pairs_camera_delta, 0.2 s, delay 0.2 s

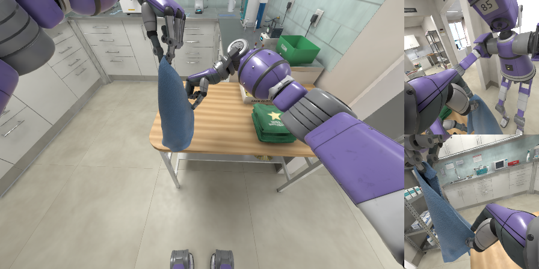R -40 -102 465, -30 95 11, -92 -32 24, 0, tips 15 35 123, 16 58 125, 6 43 74, -10 40 66. L -84 -173 309, -3 87 49, -86 -28 44, 0, tips 18 -39 123, 16 -55 124, 6 -45 63, -10 -43 56. Base. Head 0 52. Camera 1310, 0 -62 -78

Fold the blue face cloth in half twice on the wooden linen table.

R: position x=+0 y=+0 z=+0 grip=-1 thumb thumb_x=+1 thumb_y=+10 thumb_z=-3 index index_x=+2 index_y=-11 index_z=-3 middle middle_x=+0 middle_y=+0 middle_z=-3 ring ring_x=+0 ring_y=+0 ring_z=-4 | L: position x=+0 y=+0 z=+0 thumb thumb_x=-1 thumb_y=-15 thumb_z=-6 index index_x=+2 index_y=+13 index_z=-5 middle middle_x=+0 middle_y=+0 middle_z=+0 ring ring_x=+0 ring_y=+0 ring_z=+0 | base forward=+0 left=+0 turn_left=+0.0
